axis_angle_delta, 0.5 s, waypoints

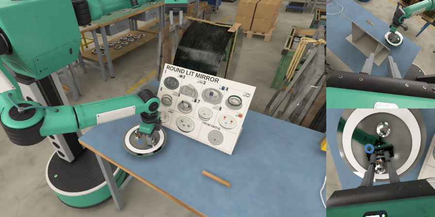R 645 -57 53, 0 1 -100, -10 99 1, 32. L 573 372 414, 33 -70 -64, -90 -43 1, 33. Base. Camera 949 -536 686, -35 69 -63, 90 44 -2

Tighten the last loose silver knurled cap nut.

right position: 0.0 -0.1 0.0; rotation: 0.01 0.00 -1.00 52.7; gripper: 1.7
base: 0.0 0.0 0.0
